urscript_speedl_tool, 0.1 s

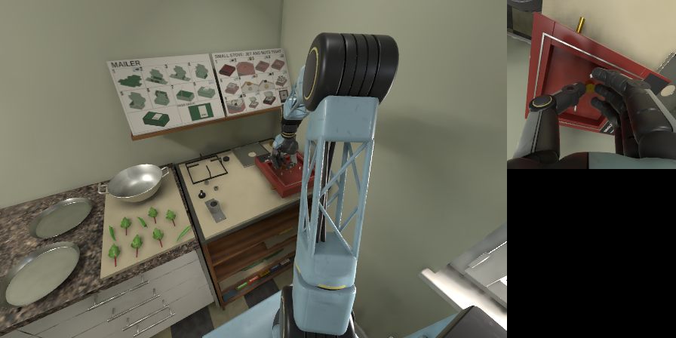R 151 589 767, 0 100 9, -73 -6 68, 13, tips 0 -22 175, 30 9 177, 0 15 179, -30 9 177. Camera 724, 0 63 78, 100 0 0

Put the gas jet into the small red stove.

speedl(in_tool([-0.126, -0.040, 0.074, 0.00, 0.00, 0.00]), a=5)
rq_move(255)
set_thumb([0.000, 0.000, 0.000])
set_index([0.000, 0.000, 0.000])
set_middle([0.000, 0.000, 0.000])
set_ring([0.000, 0.000, 0.000])
